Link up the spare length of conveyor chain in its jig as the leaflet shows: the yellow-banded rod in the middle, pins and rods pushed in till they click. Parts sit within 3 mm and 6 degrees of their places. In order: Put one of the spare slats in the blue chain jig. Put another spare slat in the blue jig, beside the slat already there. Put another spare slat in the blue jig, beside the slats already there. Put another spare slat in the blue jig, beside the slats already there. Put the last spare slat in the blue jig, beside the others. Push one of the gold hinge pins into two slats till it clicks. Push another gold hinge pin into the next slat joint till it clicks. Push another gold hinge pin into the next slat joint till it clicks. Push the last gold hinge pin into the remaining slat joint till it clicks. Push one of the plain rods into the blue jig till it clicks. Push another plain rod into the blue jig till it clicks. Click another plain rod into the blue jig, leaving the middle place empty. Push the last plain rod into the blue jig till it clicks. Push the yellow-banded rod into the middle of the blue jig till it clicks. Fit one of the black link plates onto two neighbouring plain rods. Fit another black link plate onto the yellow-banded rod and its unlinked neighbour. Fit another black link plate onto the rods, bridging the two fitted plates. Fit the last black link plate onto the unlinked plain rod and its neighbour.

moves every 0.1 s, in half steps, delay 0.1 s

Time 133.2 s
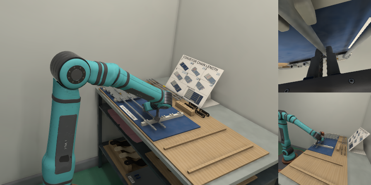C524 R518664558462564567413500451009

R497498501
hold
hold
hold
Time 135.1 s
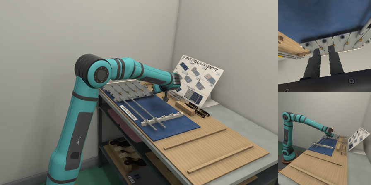C524 R534651599461565566414499450017

R554498661
R555498659
R553498660
R554498658
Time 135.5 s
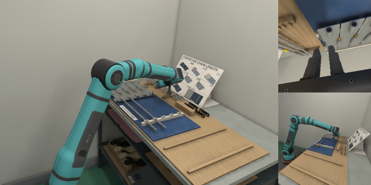C524 R543651624462565566413499450017

R553500660
R551508652
R540534622
R529558586
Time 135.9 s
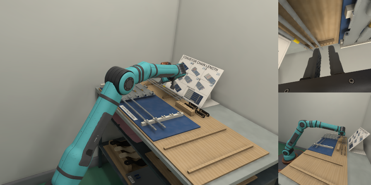C524 R551653649462565566413499450017

R517554547
hold
hold
hold
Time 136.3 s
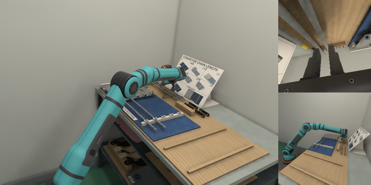C524 R553660655462564566413500450017

hold
R499514497
R498530496
R498540496
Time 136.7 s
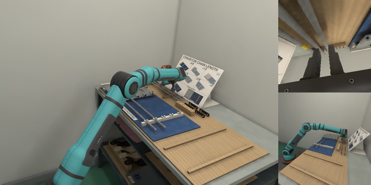C524 R553662655462564567413500450017

R497538498
R497524498
R498512499
hold
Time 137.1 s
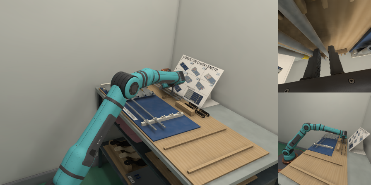C524 R553667655462564567413500450017

R499498497502500501483
R499496497
hold
hold
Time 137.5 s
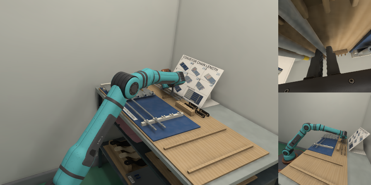C524 R553667655462564567413500451009

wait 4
R498494496
hold
hold
R498470496
R498446492
R496422470
R497418441
R497436404
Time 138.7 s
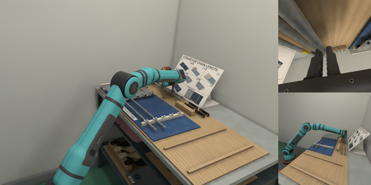C524 R553660653462564567413500450009

R499458373498500499500
R497478353
R494488345
R495490343
